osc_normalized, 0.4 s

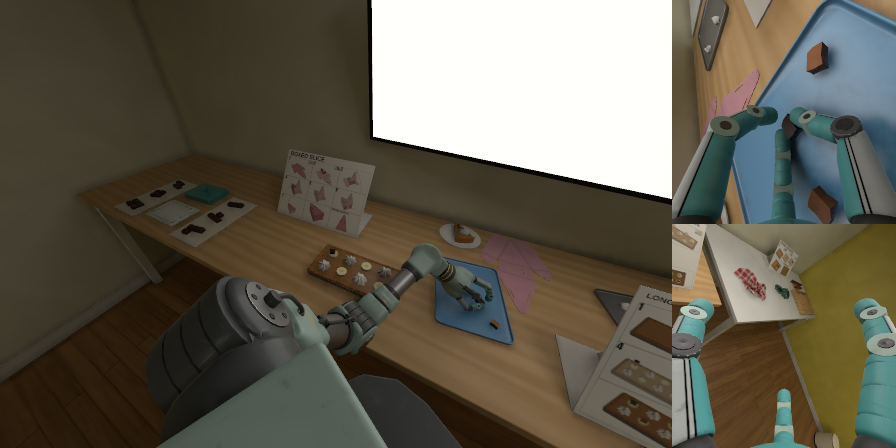R 259 -470 580, 84 -45 -29, -32 -86 40, 142, tips 0 -82 147, 71 41 147, -71 41 147. L 661 160 23, 55 -60 -58, -83 -38 -41, 17, tips 0 16 147, 14 -8 147, -15 -10 148. Base. Head 56 37. Camera 73 72 620, 44 66 -61, 83 -56 0

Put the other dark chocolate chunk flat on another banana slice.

[0.000, 0.000, 0.000, 0.000, 0.000, 0.000, -1.00, 0.000, 0.000, 0.000, 0.000, 0.000, 0.000, 0.000, 0.000, 0.000, -0.003, 0.005, 0.089, 0.000, 0.000, 0.000, 1.00, 0.000, 0.004, -0.011, -0.004, 0.000, -0.014, 0.008, 0.012, -0.020, 0.000, 0.000, 0.000, 0.000, 0.000]
